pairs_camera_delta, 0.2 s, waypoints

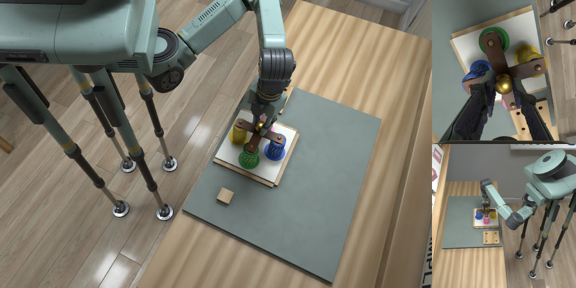R 131 -59 947, 0 48 88, -72 -61 33, 26. Base. Camera 1819, 0 -48 -88

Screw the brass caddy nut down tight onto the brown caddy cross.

position x=+0 y=+6 z=+10 grip=-7 | base forward=+0 left=+0 turn_left=+0.0
